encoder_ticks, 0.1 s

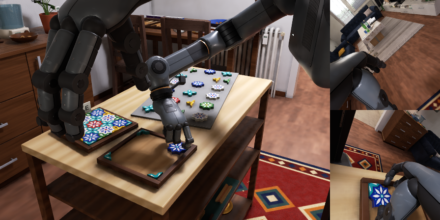R joints 40 39 -59 83 -87 73 92, 414 -25 813, 0 -1 -100, -57 82 -1, 28, tips 17 15 108, 27 76 109, 6 45 64, -14 43 56. L joints 66 124 -55 119 -98 84 -102, 428 443 1162, 0 1 -100, -49 -87 0, 96, tips 17 13 122, 29 -106 123, 6 -107 125, -18 -107 121. Torso joints 680. Base. Camera 315 716 1285, 16 -89 -44, -99 -17 -1
2501,2489,1378,2989,1062,2878,3095,28,17,15,108,27,76,109,6,45,64,-14,43,56,2798,3457,1427,3400,934,3009,885,96,17,13,122,29,-106,123,6,-107,125,-18,-107,121,680,0,0,2048

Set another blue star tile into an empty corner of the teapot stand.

2483,2540,1404,3032,1075,2888,3099,31,17,14,108,27,77,109,6,43,70,-14,41,61,2798,3457,1427,3402,934,3009,886,96,17,13,122,29,-106,123,6,-107,125,-18,-107,121,681,0,0,2048
